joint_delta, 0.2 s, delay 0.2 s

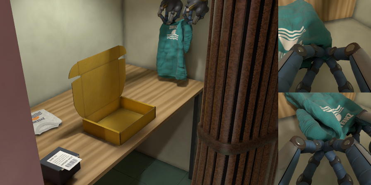R joints 69 31 -83 138 17 -106 53, 617 -244 416, 58 -3 -82, 76 -36 55, 4, tips 0 -13 175, 8 -2 172, 0 11 174, -12 1 175. L joints 6 79 -94 87 52 -80 -25, 754 -171 396, 45 -4 -89, 31 94 11, 8, tips 0 14 175, 13 1 175, 0 -14 175, -14 1 175. Torso joints 595. Base. Camera -875 864 829, 80 -41 -43, -46 -89 -1

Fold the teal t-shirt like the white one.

R527501487485500518484496t500518488i479502484m501474481r529499479 L478492502463501518489492t500484490i472499479m500527480r527499480 T499 B500500500
